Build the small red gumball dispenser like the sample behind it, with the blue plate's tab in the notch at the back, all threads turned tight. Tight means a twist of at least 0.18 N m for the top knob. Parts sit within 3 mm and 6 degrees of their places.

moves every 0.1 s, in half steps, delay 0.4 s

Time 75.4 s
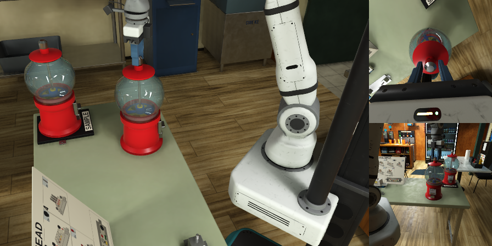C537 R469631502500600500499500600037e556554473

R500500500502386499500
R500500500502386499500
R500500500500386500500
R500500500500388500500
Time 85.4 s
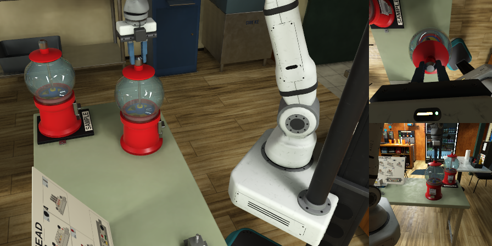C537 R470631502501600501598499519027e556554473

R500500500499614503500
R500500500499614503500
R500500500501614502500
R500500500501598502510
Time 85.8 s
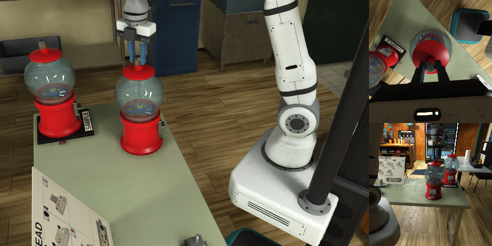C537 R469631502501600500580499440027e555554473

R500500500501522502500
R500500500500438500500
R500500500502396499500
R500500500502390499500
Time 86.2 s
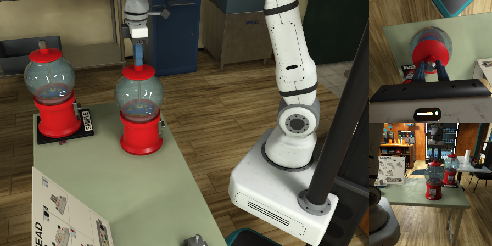C537 R469632502500600500510500401027e556554473

R500498500502390499500
R500498500500388500500
R500500500500388500500
R500500500500388500500
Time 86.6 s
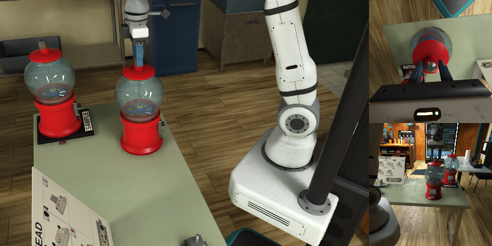C537 R469632502500600500550500414037e556554473

R502500499502388499500
R500500500502390499500
R500500500500390500500
R500500500500388500500
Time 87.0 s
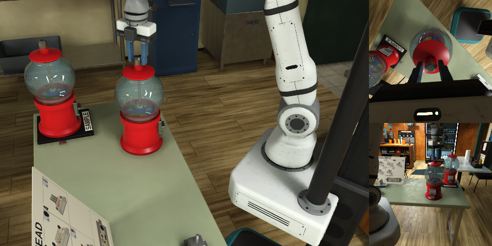C537 R469632502500600500597500477037e556554473

R500500500502388499500
R502498499502388499500
R500500500500390500500
R501500502500390500500
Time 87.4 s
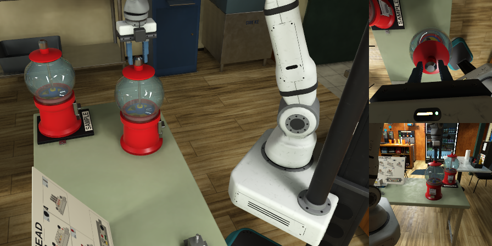C537 R469632502500600500583500556037e556554473

R500500500502388499500
R500500500502388499500
R500500500502388499500
R500500500500390500500
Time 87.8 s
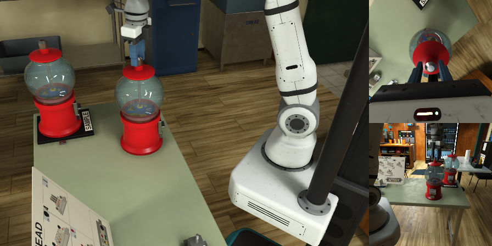C537 R469632502500600500516500599037e556553473

R502498499500390500500
R502498499502388499500
R500500500502388499500
R500500500500388500500
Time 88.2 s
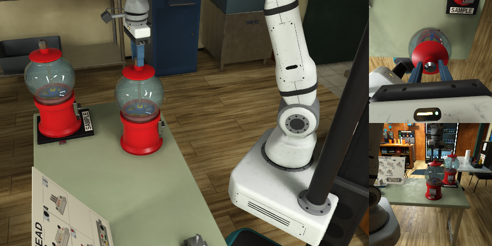C537 R469632502500600500439500579037e556554473

R500500500500390500500
R500498500501390502463
R500500500502388499500
R500500500502396499500
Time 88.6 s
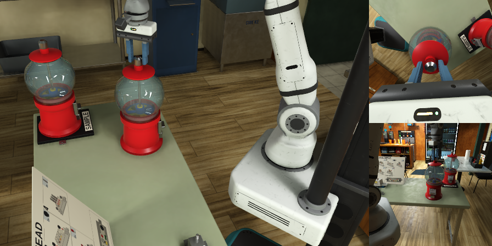C537 R469632501500600500400501509037e556554473

R500500500500434500500
hold
R500498500500496500500
hold
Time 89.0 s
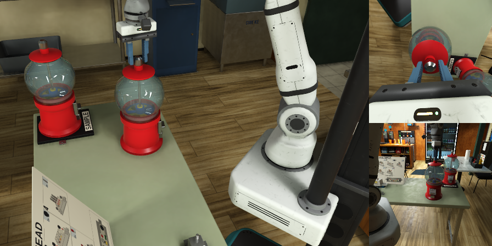C537 R469632502501600500425501434033e556554473

hold
hold
hold
hold
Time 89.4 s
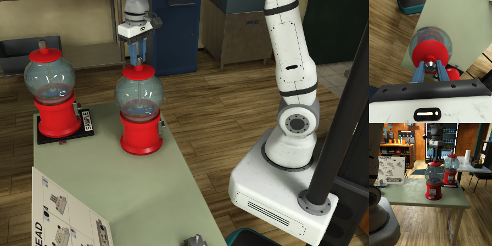C537 R469632502500600500439500421027e556554473

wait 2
R500498500500542500500
R500498500498586501500
R500498500498604501500
R500498500498604501500
R500498500499604503500
R500498500499604503500
R500498500498604501500
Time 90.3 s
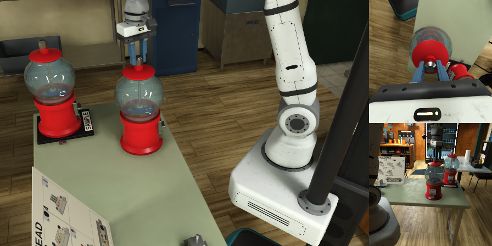C537 R470632502500600500413500451027e556554473

R500498500498606501500
R500498500500606500500
R500498500500604500500
R500498500500604500500
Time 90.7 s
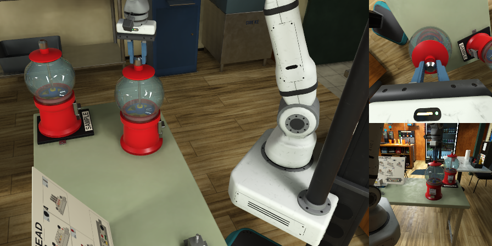C537 R470632502500600500403500524027e556554473

R500498500500604500500
R500498500498604501500
R500498500499604503500
R500498500498606501500
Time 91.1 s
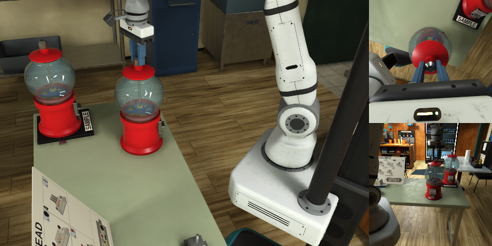C537 R470632502500600500447500585027e556554473

R500498500498606501500
R500498500498604501500
R500498500498602501500
R500498500498588501500
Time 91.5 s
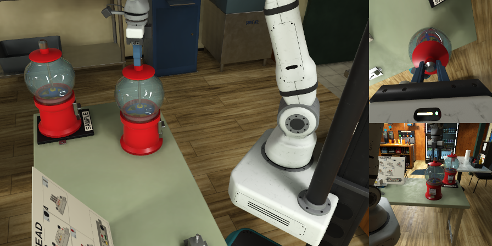C537 R469632502500600500521500598027e556553473

R500498500498572501500
R500498500498562501500
R500498500498560501500
R500498500499562503500
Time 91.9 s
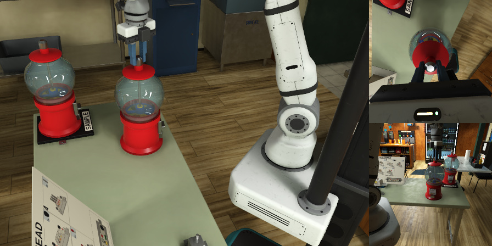C537 R470632502500600500582500557027e556554473

R500498500499562503500
R500498500499562503500
R500498500500560500500
R500500500500480500500
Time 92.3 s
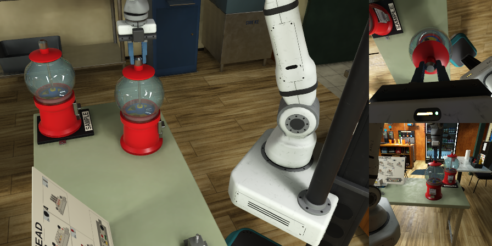C537 R470632502501600500599499514027e556554473

hold
R500500500
R500500500500498500500
hold
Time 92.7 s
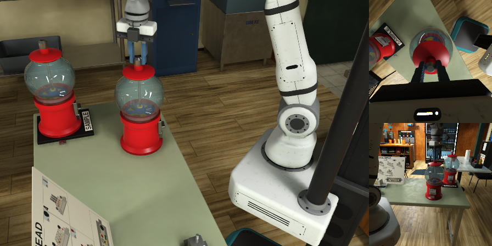C537 R470632502500600500597500476027e556554473

R500500500500506500500
R500500500500518500500
R500500500500526500500
R500500500500530500500
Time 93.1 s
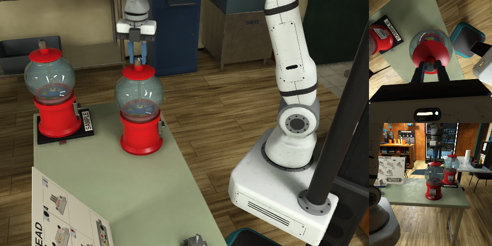C537 R469632502500600500600500495027e556554473

R500500500500526500500
R500500500500516500500
hold
hold
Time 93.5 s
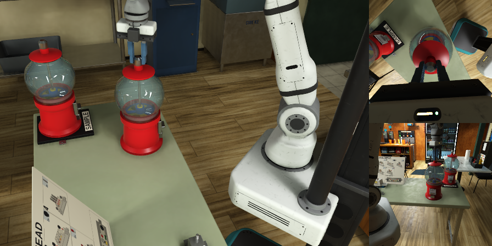C537 R470632502500600500598500479027e556554473

hold
hold
hold
R500502500
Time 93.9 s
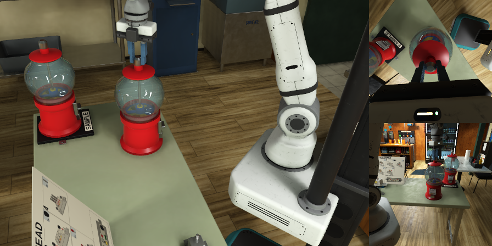C537 R470632502500600500596500473027e556554473

hold
hold
R500502500500512500500
R500502500500522500500
R500502500500528500500
R500502500500526500500
R499502498500518500500
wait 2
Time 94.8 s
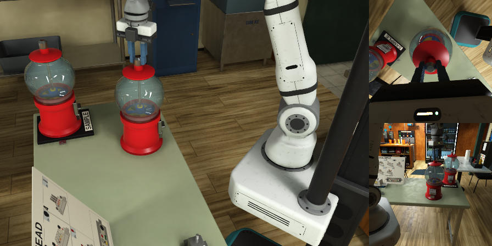C537 R470632502501600500592499462027e556554473

R500502500498502501519
hold
R500500500
hold
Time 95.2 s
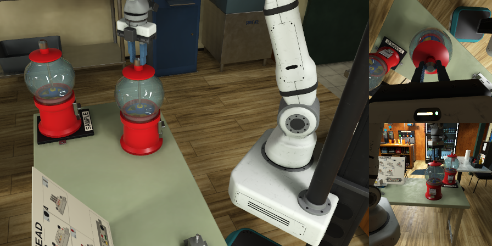C537 R470632502501600500589499455027e556554473

hold
hold
R503472498500500500524
R511444495500500500540
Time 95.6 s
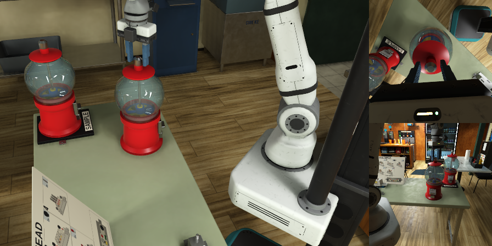C537 R470632502500600499589500454046e556554473

R542442484501500502540
R574460474500500500534
R593476466
R593486466
R578492472
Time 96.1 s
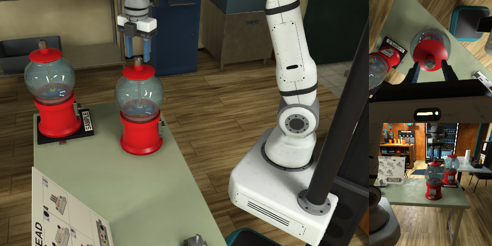C537 R471625501500600500589500454060e561552471

R557494481
R529498490
hold
hold
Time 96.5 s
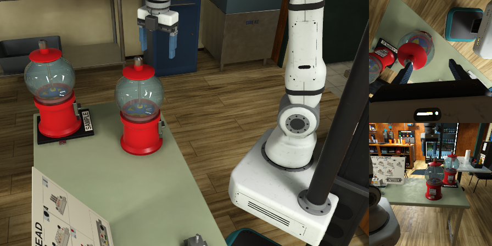C537 R490620494500600500589500454090e579548465

hold
hold
hold
hold
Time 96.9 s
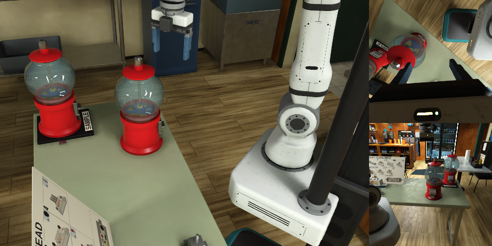C537 R495620492500600500589500454090e583547464

hold
hold
hold
hold
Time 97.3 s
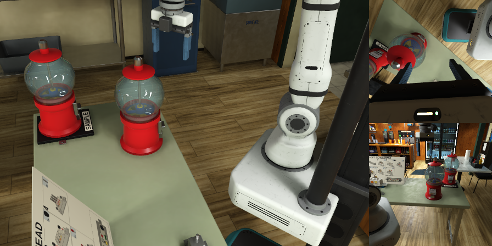C537 R495620492500600499589500454090e583547464

hold
hold
hold
hold
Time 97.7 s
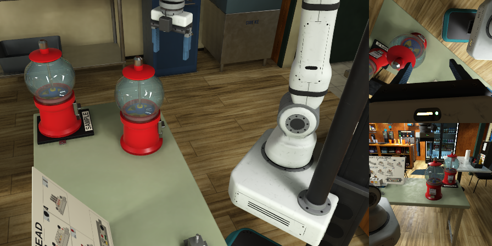C537 R495620492500600499589500454090e583547464

done
